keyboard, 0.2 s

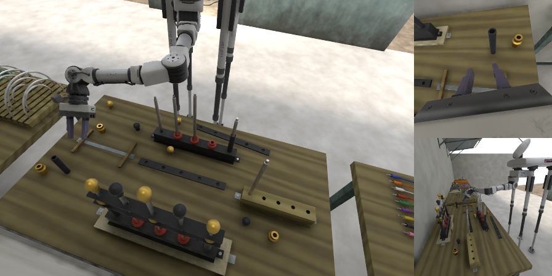R -464 630 492, -4 70 -71, -100 1 6, 42. Base. Camera 1556, 4 78 62, 100 -5 0

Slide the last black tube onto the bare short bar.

> a23 r6 s35 q3
